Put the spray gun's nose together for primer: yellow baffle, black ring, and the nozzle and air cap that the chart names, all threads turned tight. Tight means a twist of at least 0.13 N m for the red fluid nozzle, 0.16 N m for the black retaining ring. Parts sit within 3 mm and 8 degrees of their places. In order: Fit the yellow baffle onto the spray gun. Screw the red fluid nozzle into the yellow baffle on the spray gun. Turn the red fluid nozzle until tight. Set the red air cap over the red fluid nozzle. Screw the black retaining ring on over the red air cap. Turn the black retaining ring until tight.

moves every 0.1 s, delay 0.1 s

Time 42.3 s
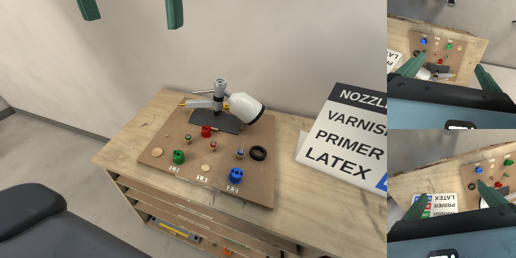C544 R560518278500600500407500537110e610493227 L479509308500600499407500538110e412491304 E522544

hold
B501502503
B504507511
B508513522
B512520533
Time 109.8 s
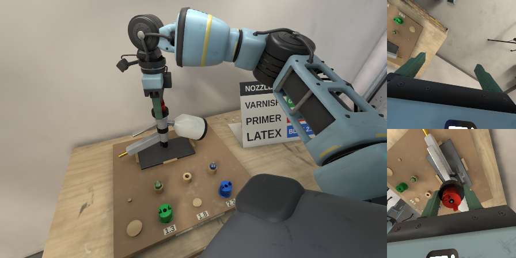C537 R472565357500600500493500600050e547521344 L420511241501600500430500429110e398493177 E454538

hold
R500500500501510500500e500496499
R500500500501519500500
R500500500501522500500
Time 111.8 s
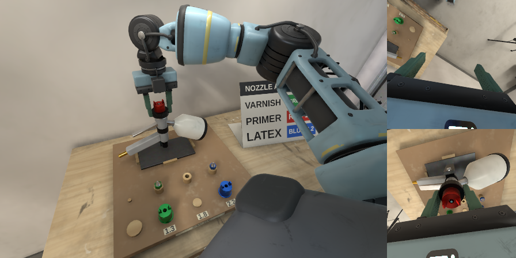C537 R471565357499600500594501535050e548518343 L420511241501600500430500429110e398493177 E454538

R500500499500522499500
R500500499500522499500e498494498
R500499499500522499500
R500499499500523499500
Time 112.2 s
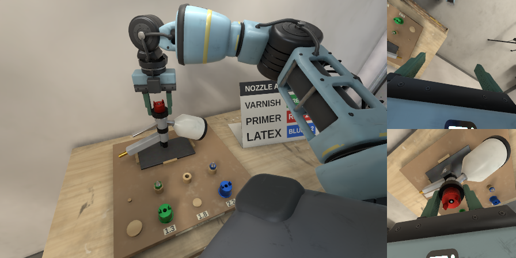C537 R471565357499600500600501501050e548516342 L420511241501600500430500429110e398493177 E454538

R500499499500523499500
R500499499500522499500
R500499499500522499500
R500499499500522499500
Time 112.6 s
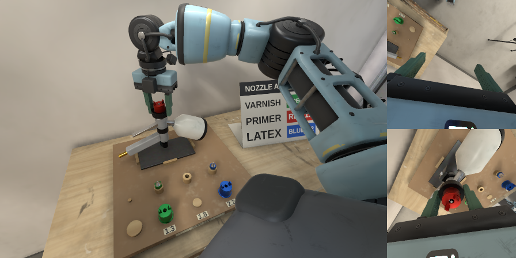C537 R472565357499600500594501467050e548515342 L420512241501600500430500429110e398493177 E454538

R500499499500522499500
R500499499500523499500
R500499499500523499500
R500499499500521499500e497495498
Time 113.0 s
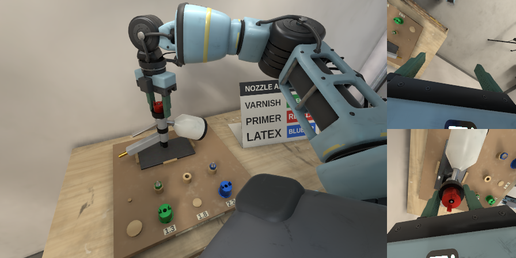C537 R472565357500600501577501437050e548515342 L420512241501600500430500429110e398493177 E454538

R500499499499513499500
hold
hold
R500499499499509499500
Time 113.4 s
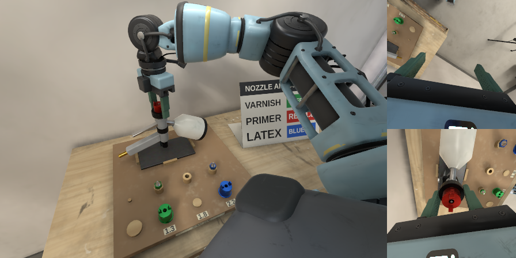C537 R472565357500600501568501427050e548514341 L420511241501600500430500429110e398493177 E454538

R500499499499519499500
R500499499500522500500
R499499499500523500500
R499499499499523500500
